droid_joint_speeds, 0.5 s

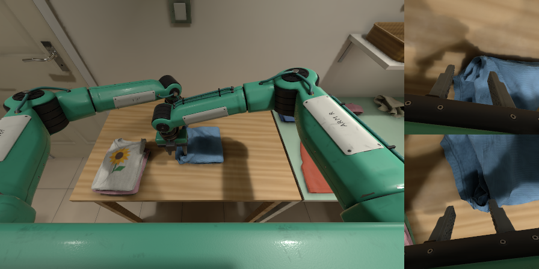R joints 84 1 -107 90 83 -78 91, 487 102 67, 1 -8 -100, 0 -100 8, 54. L joints 77 27 -95 84 -97 75 58, 635 103 68, -1 -8 -100, 0 -100 8, 54. Torso joints 636. Base. Head 0 53. Camera 130 0 659, 60 0 -80, 0 -100 0

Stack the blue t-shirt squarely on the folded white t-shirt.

[-0.07, 0.01, -0.10, -0.02, -0.07, 0.10, 0.02, 0.34, -0.09, -0.09, -0.04, -0.10, -0.05, -0.07, 0.01, 0.45, 0.002, 0.000, 0.000, 0.000, 0.00, 0.00]
